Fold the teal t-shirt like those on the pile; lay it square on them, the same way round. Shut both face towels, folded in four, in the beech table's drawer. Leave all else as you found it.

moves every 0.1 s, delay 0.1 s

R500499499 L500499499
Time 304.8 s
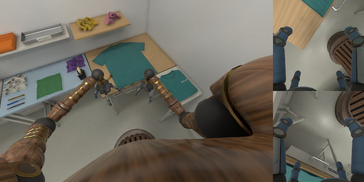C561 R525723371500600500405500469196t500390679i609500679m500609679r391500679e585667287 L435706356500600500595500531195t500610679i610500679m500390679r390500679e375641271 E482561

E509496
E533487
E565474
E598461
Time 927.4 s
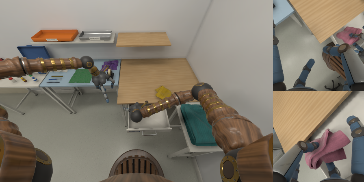C552 R502708362502579561498561421008t500490678i616500677m500518679r385500677e595614337 L440666388526597505594474520044t500532679i646500658m500468679r354500657e354560314 E500552

hold
hold
hold
hold
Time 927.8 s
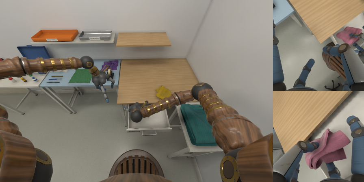C552 R502708362502579561498561421008t500490678i616500677m500518679r385500677e595614337 L440666388526597505594474520044t500532679i646500658m500468679r354500657e354560314 E500552

hold
hold
hold
R500500500
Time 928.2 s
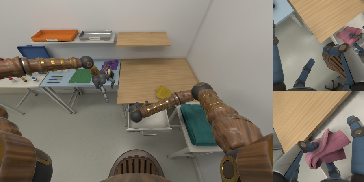C552 R502708362502579561498561421008t500490678i616500677m500518679r385500677e595614337 L440666388526597505594474520044t500532679i646500658m500468679r354500657e354560314 E500552

R500500502
R501501504
R501502504500499500500
R501502504
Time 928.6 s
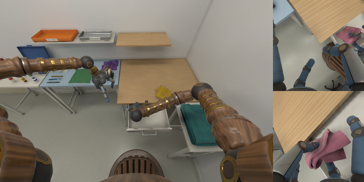C552 R502709363502579561498561421008t500490678i616500677m500518679r385500677e595614337 L440666388526597505594474520044t500532679i646500658m500468679r354500657e354560314 E500552

R501502504
R500502503500499501500
R500503503
R501503503
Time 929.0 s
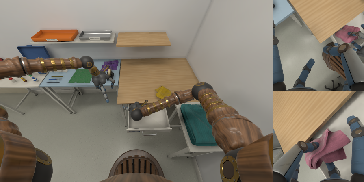C552 R501710365501579561499561421008t500490678i616500677m500518679r385500677e595614337 L440666388526597505594474520044t500532679i646500658m500468679r354500657e354560314 E500552

R501504502
R501504501500499500500
R501504500499499500500
R501504500
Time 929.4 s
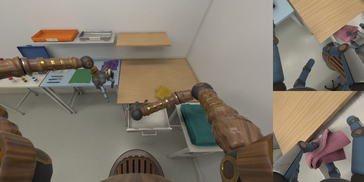C552 R501713366500579561500561421008t500490678i616500677m500518679r385500677e595614337 L440666388526597505594474520044t500532679i646500658m500468679r354500657e354560314 E500552

R500505500499500500500
R500505500498500500500
R501504500
R501504500498500501500
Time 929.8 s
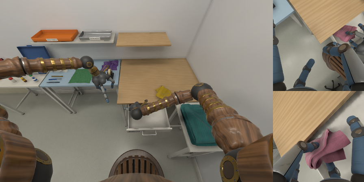C552 R501715367500581559500559419008t500490678i616500677m500518679r385500677e595615337 L440666388526597505594474520044t500532679i646500658m500468679r354500657e354560314 E500552

R501505499498500501500
R501504499498500500500t500527481
R501504498498500500500
R501504498497500500500
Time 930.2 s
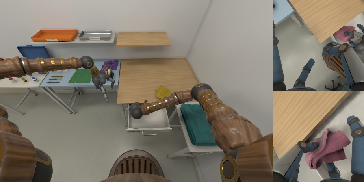C552 R501717367500583556499556417008t500491678i616500677m500518679r385500677e595615337 L440666388526597505594474520044t500532679i646500658m500468679r354500657e354560314 E500552

R501504497497500500500
R501504497497500500500
R501504497497500500500
R501503496497500500500
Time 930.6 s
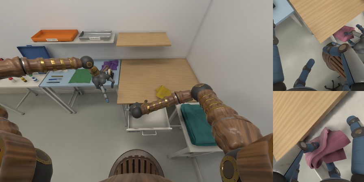C552 R501720366500585553499553415008t500491678i616500677m500519680r385500677e595615337 L440666388526597505594474520044t500532679i646500658m500468679r354500657e354560314 E500552

R501503496497500500500
R501503496497500501500
R501503495497500501500
R501503495497500500500
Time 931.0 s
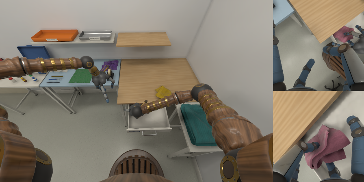C552 R501721364500587549499549413008t500491678i616500677m500519680r385500677e595615336 L440666388526597505594474520044t500532679i646500658m500468679r354500657e354560314 E500552

R501504496497500500500
R501504496497500500500
R501503496497500500500m500459469
R501503496496500500500
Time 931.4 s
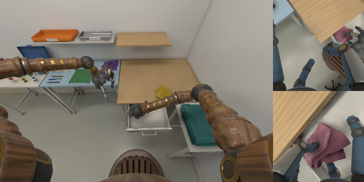C552 R502724362500590545499545410008t500491678i616500677m500519680r385500677e595616336 L440666388526597505594474520044t500532679i646500658m500468679r354500657e354560314 E500552

R501503496495500500500
R501503496495500500500
R501502495496500500500
R501502495496500500500
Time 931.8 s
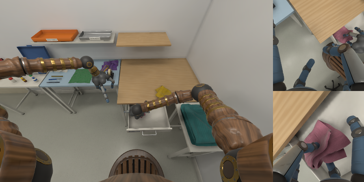C552 R502725361500592538499538408008t500492678i616500677m500519680r385500677e595615336 L440666388526597505594474520044t500532679i646500658m500468679r354500657e354560314 E500552

R501503496495500500500e498497503
R501503496495500500500e498497503
R501503495495500501500e499498501
R501503495495500501500e500499500
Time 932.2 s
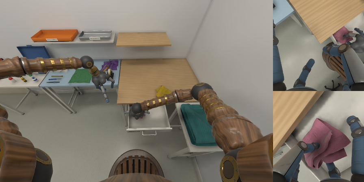C552 R502727359500595532500532405008t500492677i616500677m500519680r385500677e595614337 L440666388526597505594474520044t500532679i646500658m500468679r354500657e354560314 E500552

R501503495495500500500
R501502495494500500500
R501502495494500500500
R501502496494500500500
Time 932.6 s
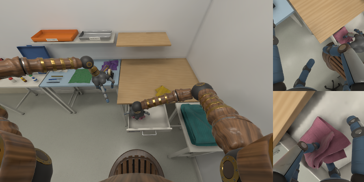C552 R502728357500597524499524403008t500493677i616500677m500520680r385500677e595614337 L440666388526597505594474520044t500532679i646500658m500468679r354500657e354560314 E500552

R500503495494500500500
R501503495494500500500
R501502495494500501500
R501502496494500501500m500457468
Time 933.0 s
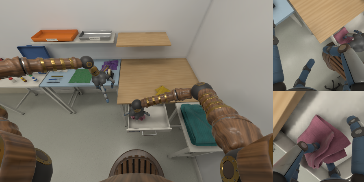C552 R502730355500599515500515401008t500493677i616500677m500520681r385500677e595614337 L440666388526597505594474520044t500532679i646500658m500468679r354500657e354560314 E500552

R501502496494500500500
R501502496494500500500
R501501497495500500500
R501500498
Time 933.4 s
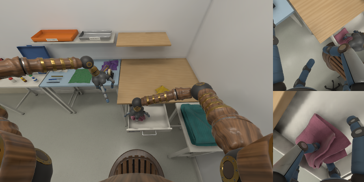C552 R502731353500600507500507400007t500494677i616500677m500521681r385500677e595614337 L440666388526597505594474520044t500532679i646500658m500468679r354500657e354560314 E500552

hold
hold
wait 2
R501501499499501500500
R501502499498501500500
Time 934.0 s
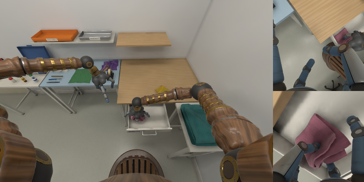C552 R502731353500600505499505400007t500494677i616500677m500521681r385500677e594614337 L440666388526597505594474520044t500532679i646500658m500468679r354500657e354560314 E500552

R501503500498500500500
R500503500498500500500
R501503499498500500500
R501503499498500500500
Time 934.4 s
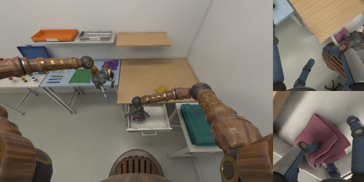C552 R502733353500600502499502400007t500494676i616500677m500521681r385500677e594615337 L440666388526597505594474520044t500532679i646500658m500468679r354500657e354560314 E500552

R501503500498500500500
R501502500
hold
R501501499
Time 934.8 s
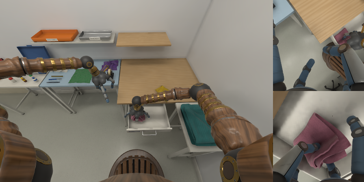C552 R502734353500600500499500400007t500494676i616500677m500521681r385500677e593615337 L440666388526597505594474520044t500532679i646500658m500468679r354500657e354560314 E500552

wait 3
R501500498t500523484r499500500
Rt500516489i508500496m500463476r492500496
R501500498t500502497i519500489m500480489r480500489
Rt500492502i523500486m500492497r480500488
R501500498t500490503i520500487m500494497r484500490
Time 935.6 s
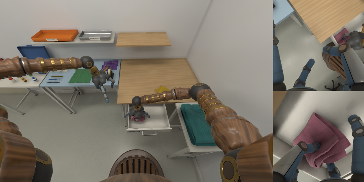C552 R502733352500600500499500400009t500493676i623500674m500521682r378500674e593615337 L440666388526597505594474520044t500532679i646500658m500468679r354500657e354560314 E500552

R501499497t500490503i514500490r485500489
R501499497500499501500t500491502i508500493m501494496
Rt500493501i504500496m501495495r493500494
Rt500494501
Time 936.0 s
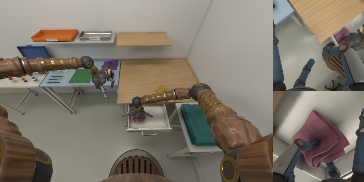C552 R502733352500600500499500400018t500482679i644500659m500519680r356500659e594615337 L440666388526597505594474520044t500532679i646500658m500468679r354500657e354560314 E500552

R500500498t500494501i505500496m500499497
Rt500494500m500502498r497500497
R501499497t500494500m500505499
Rt500494500i501500499m500507500
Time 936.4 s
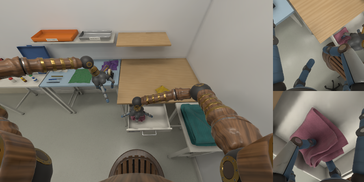C552 R502733351499600500500500400022t500476679i645500659m500518677r357500660e594615337 L440666388526597505594474520044t500532679i646500658m500468679r354500657e354560314 E500552

R501500498t500495500m500507501r496500496
Rt500494500m500507502
R500500498
R500499498t500494500m500505502
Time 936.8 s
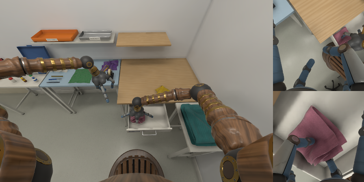C552 R502733351499600500500500400036t500470679i646500657m500526677r357500660e594615337 L440666388526597505594474520044t500532679i646500658m500468679r354500657e354560314 E500552

R501499497r497500497
Rt500494500m500505501
R501500498t500496500
Rt500495500m500505500
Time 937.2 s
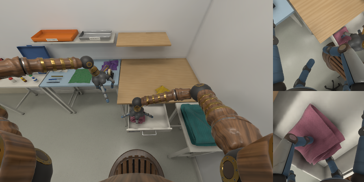C552 R502733350499600500500500400047t500464678i646500657m500530679r357500661e594615337 L440666388526597505594474520044t500532679i646500658m500468679r354500657e354560314 E500552

R500499497t500495501m500505500r497500497
Rm500505500
R501500498t500494500m500506500
R501500498r497500497
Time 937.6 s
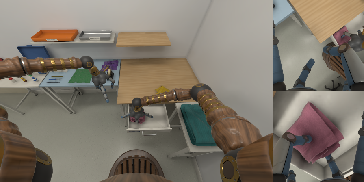C552 R501733349499600500500500400057t500459679i646500657m500536679r358500661e594616337 L440666388526597505594474520044t500532679i646500658m500468679r354500657e354560314 E500552

Rt500492500m500507500
R501499498t500495500m500505500r497500497
R501499497t500492500m500507500r497500497
Rr497500497
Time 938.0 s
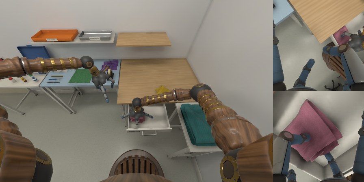C552 R502733349499600500500500400071t500452679i646500657m500543679r360500663e594616337 L440666388526597505594474520044t500532679i646500658m500468679r354500657e354560314 E500552

Rr494500494
R500500499
Rt500500501
Rt500501501
R501498499t500503501
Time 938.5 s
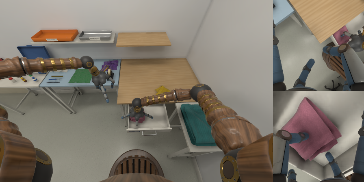C552 R501733348499600500500500400081t500447678i646500657m500547679r360500663e594616336 L440666388526597505594474520044t500532679i646500658m500468679r354500657e354560314 E500552

R501491498t500503500
R501483497
R501479498t500502499m500496499r494500495
R501479498t500503500m499500500r495500496
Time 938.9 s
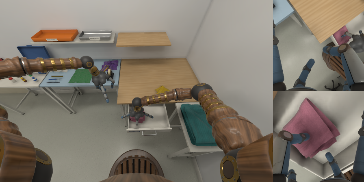C552 R502730348499600500500500400078t500450679i646500657m500547679r360500663e595614337 L440666388526597505594474520044t500532679i646500658m500468679r354500657e354560314 E500552

R501479498r495500496
R500478499500501500500m500499500r497500497e501486506
R502476501500504500500t500501499m500497499e503487505
R504475503499507499500t500505498i497500503m500490497r501500500
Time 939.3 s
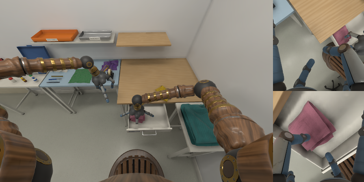C552 R501720348499600500499500400074t500453679i646500657m500546679r356500659e597609339 L440666388526597505594474520044t500532679i646500658m500468679r354500657e354560314 E500552

R507475507499509499500t500501500i499500500m500499500r498500498
R510474510500510500500t500507498i497500502m500491497r499500499
R512475512500510500500t500499501i501500499m500502502r495500495
R514477515500510500500t500503501m500498501
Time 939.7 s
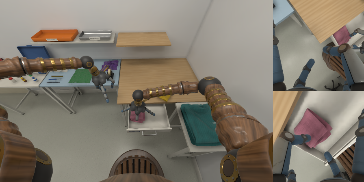C552 R504709351500600500486500401065t500456678i642500661m500541678r359500662e602604339 L440666388526597505594474520044t500532679i646500658m500468679r354500657e354560314 E500552

R514481516500511500500
R515485517500512500500t500504501m500498501
R515489517500513500500t500502499m500498499
R516491519500514500500t500507497i499500500m500489496r497500497
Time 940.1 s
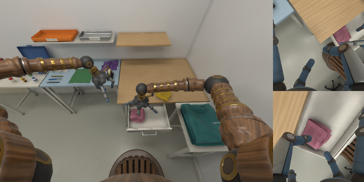C552 R510701358500600500469500405061t500459679i644500660m500539679r360500662e608600338 L440666388526597505594474520044t500532679i646500658m500468679r354500657e354560314 E500552

R518492521500515500500t500502500i502500498m500498500r494500495e507495498
R518492522500515500500t500506498i500500499m500492497r496500497
R519493524500515500500t500498502i505500495m500503503r494500494
R520494525500516500500t500500501i505500496m500502501r497500497
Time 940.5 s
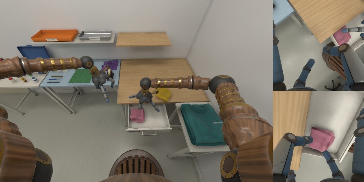C552 R517697367500600500449500414051t500464678i641500662m500534677r357500661e613598336 L440666388526597505594474520044t500532679i646500658m500468679r354500657e354560314 E500552

R521494526500516500500t500504499i504500497m500495498r500500499
R521495526500516499500t500501501i505500495m500499501r498500499
R520495527501515500500t500501500m500498500
R520496527501515500500t500507498i499500500m500491497r504500503
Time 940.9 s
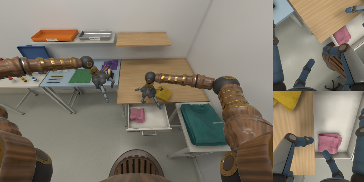C552 R526695379500600499429499429045t500467678i643500660m500531677r356500659e616598334 L440666388526597505594474520044t500532679i646500658m500468679r354500657e354560314 E500552

R520497526500515500500t500503500i502500498m500499501r499500500e500498501
R519497526500515500500t500505498i498500502m500493498r503500502
R518498525501515500500t500498502i502500498m500504503r497500497
R517499524501514500500t500501500i501500500m500498499r499500499
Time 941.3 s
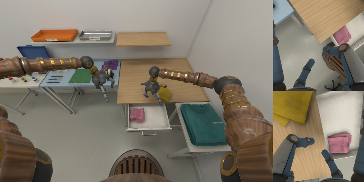C552 R533694390500600499417499445039t500470677i644500659m500528677r356500659e617598333 L440666388526597505594474520044t500532679i646500658m500468679r354500657e354560314 E500552

R517500523501513499500t500507498i496500504m500490496r503500503
R516502522501513499500t500499500i501500499m500501500r499500499
R515503521501512500500t500501500i498500502m500498500r501500502
R515504521500512500500t500496502i503500497m500507503r497500498e492501504
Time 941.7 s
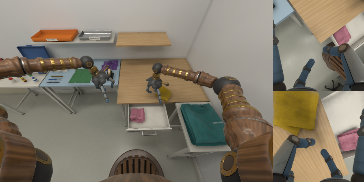C552 R541694401500600499407500464031t500473677i644500659m500523676r356500659e616599333 L440666388526597505594474520044t500532679i646500658m500468679r354500657e354560314 E500552

R515505520500511500500m500505502e491499505
R513505520501511500500t500500501m500504502
R512505519501511500500t500502499i501500499m500498499r501500500
R512506518501510500500t500501501i503500497m500500501r500500499
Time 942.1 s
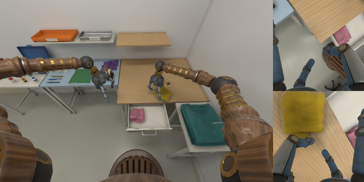C552 R548697412500600499401499484040t500470678i643500661m500529678r354500658e614599335 L439666388526597505594474520044t500532679i646500658m500468679r354500657e354560314 E500552

R512507516501509500500i505500496r500500499
R511507515501509499500t500499501i504500496m500502501
R511506515501509499500i504500496m501500500r499500500
R509505514501508500500i501500499m500499500r500500501
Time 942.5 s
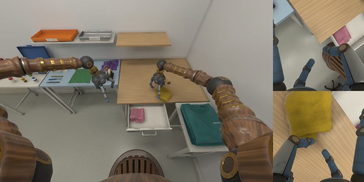C552 R552700419500600499400500499039t500471679i645500659m500529679r355500657e610602336 L439666388526597505595474520044t500532679i646500658m500468679r354500657e354560314 E500552

R505503508r500500501
Rt500501500
hold
hold
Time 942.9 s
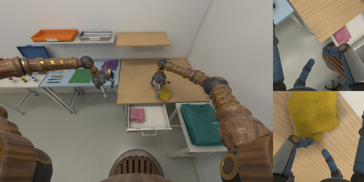C552 R555702424500600500400500506038t500471679i646500657m500528679r354500658e607602337 L440666388526597505594474520044t500532679i646500658m500468679r354500657e354560314 E500552

R500500499500501500500m500501500r499500499
R499502499500501499500
R498504498500501499500m500499500
R497504498500502499500m500499500r498500498
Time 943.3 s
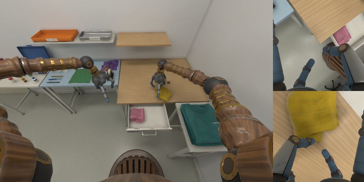C552 R555702424500600500400500507038t500472679i646500658m500529679r356500659e607603337 L439666388526597505594474520044t500532679i646500658m500468679r354500657e354560314 E500552

R497504498500502498500t500501500r498500498
R497504498m500499500
R498504498500501499500
R499504498500502499500t500501499m500498499r498500498
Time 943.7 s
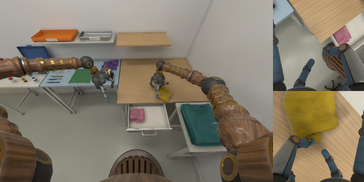C552 R553704423502600499400502509036t500472679i646500658m500528679r356500660e604604338 L440666388526597505594474520044t500532679i646500658m500468679r354500657e354560314 E500552

R499505498500502498500t500501500m500499500r497500497
R499505499
R499504499501501499500
R500504498501501499500e493501503
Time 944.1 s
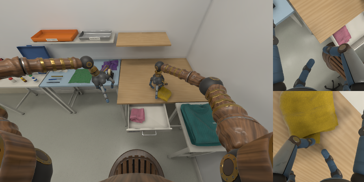C552 R553707423505600499401505511034t500473679i646500658m500527679r357500660e602605338 L440666388526597505594474520044t500532679i646500658m500468679r354500657e354560314 E500552

R500505498500501499500e492500503
R501504499
R501504498
R502505498
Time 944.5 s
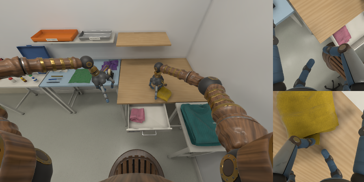C552 R552709423506600499401506513034t500473679i646500658m500527679r357500660e601605339 L440666388526597505594474520044t500532679i646500658m500468679r354500657e354560314 E500552

R502505498
R502504498
R502504498
R503505498
